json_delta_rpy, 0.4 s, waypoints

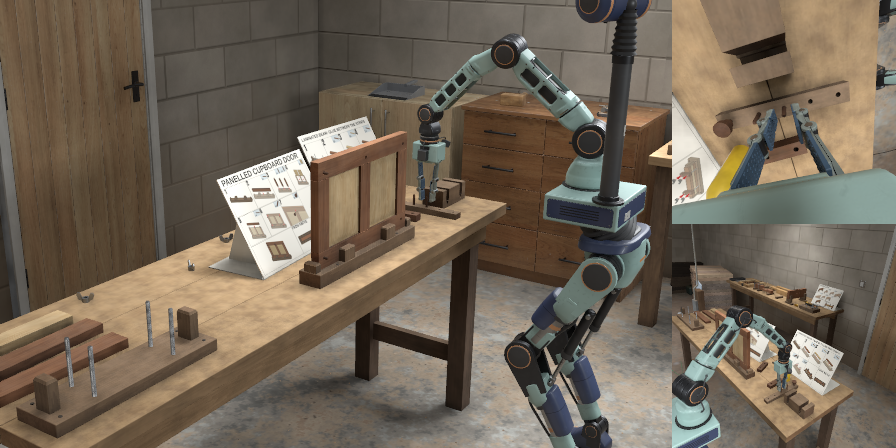R 563 41 64, 1 0 -100, -100 -2 -1, 28. Base. Camera -825 2538 905, 55 -77 -32, -82 -58 0

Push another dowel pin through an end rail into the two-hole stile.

{"arm": {"position": {"x": -0.5, "y": -0.3, "z": -0.2}, "rotation": {"roll": 0.4, "pitch": 0.3, "yaw": 0.0}, "grip": 0.00}, "base": {"forward": -0.1, "left": 0.1, "turn_left": 0.0}}
